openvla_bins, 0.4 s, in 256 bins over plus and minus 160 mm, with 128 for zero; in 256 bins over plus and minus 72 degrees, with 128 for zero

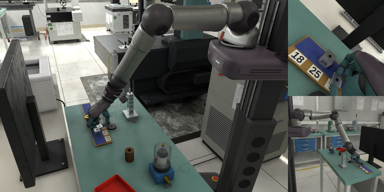R -204 148 995, -2 88 47, -85 24 -47, 13, tips 17 27 106, 18 65 107, 6 44 74, -10 40 66, -22 39 60. Base. Camera 1455, 1 -88 -47

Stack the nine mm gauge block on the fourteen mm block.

131 93 111 128 129 128 0 128 134 125 129 122 125 128 128 125 128 128 125 129 129 126 128 128 128
